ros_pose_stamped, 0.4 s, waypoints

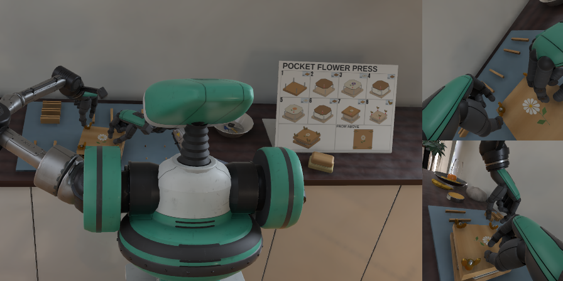R 544 161 72, 9 49 -87, 66 62 42, 0, tips 15 36 124, 16 58 125, 6 44 75, -10 40 66, -22 39 59. L 613 241 93, -1 1 -100, -90 43 1, 19, tips 14 -24 125, 15 -71 125, 7 -44 74, -10 -40 66, -22 -40 59. Base. Camera -917 218 1184, 78 -19 -60, -15 -98 12
right_pose: {position: {x: 0.5436, y: 0.1615, z: 0.0716}, orientation: {x: -0.354, y: -0.899, z: -0.252, w: 0.052}}
right_gripper: {position: 0.0000}
right_thumb: {thumb_x: 0.0151, thumb_y: 0.0362, thumb_z: 0.1241}
right_index: {index_x: 0.0163, index_y: 0.0581, index_z: 0.1252}
right_middle: {middle_x: 0.0062, middle_y: 0.0436, middle_z: 0.0746}
right_ring: {ring_x: -0.0098, ring_y: 0.0404, ring_z: 0.0658}
right_little: {little_x: -0.0215, little_y: 0.0393, little_z: 0.0592}
left_pose: {position: {x: 0.6133, y: 0.2410, z: 0.0929}, orientation: {x: -0.532, y: 0.847, z: 0.007, w: 0.001}}
left_gripper: {position: 0.0185}
left_thumb: {thumb_x: 0.0140, thumb_y: -0.0238, thumb_z: 0.1245}
left_index: {index_x: 0.0151, index_y: -0.0709, index_z: 0.1253}
left_middle: {middle_x: 0.0065, middle_y: -0.0437, middle_z: 0.0737}
left_ring: {ring_x: -0.0099, ring_y: -0.0400, ring_z: 0.0657}
left_little: {little_x: -0.0219, little_y: -0.0400, little_z: 0.0588}
base: {forward: 0.0000, left: 0.0000, turn_left: 0.000}

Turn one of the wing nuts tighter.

right_pose: {position: {x: 0.5448, y: 0.1617, z: 0.0688}, orientation: {x: -0.355, y: -0.900, z: -0.248, w: 0.053}}
right_gripper: {position: 0.0131}
right_thumb: {thumb_x: 0.0111, thumb_y: 0.0232, thumb_z: 0.1261}
right_index: {index_x: 0.0163, index_y: 0.0585, index_z: 0.1253}
right_middle: {middle_x: 0.0062, middle_y: 0.0436, middle_z: 0.0743}
right_ring: {ring_x: -0.0097, ring_y: 0.0404, ring_z: 0.0656}
right_little: {little_x: -0.0213, little_y: 0.0393, little_z: 0.0592}
left_pose: {position: {x: 0.6119, y: 0.2405, z: 0.0947}, orientation: {x: -0.519, y: 0.855, z: -0.004, w: 0.005}}
left_gripper: {position: 0.0058}
left_thumb: {thumb_x: 0.0146, thumb_y: -0.0320, thumb_z: 0.1245}
left_index: {index_x: 0.0152, index_y: -0.0616, index_z: 0.1254}
left_middle: {middle_x: 0.0065, middle_y: -0.0438, middle_z: 0.0742}
left_ring: {ring_x: -0.0101, ring_y: -0.0403, ring_z: 0.0650}
left_little: {little_x: -0.0209, little_y: -0.0389, little_z: 0.0597}
base: {forward: 0.0001, left: 0.0002, turn_left: 0.001}
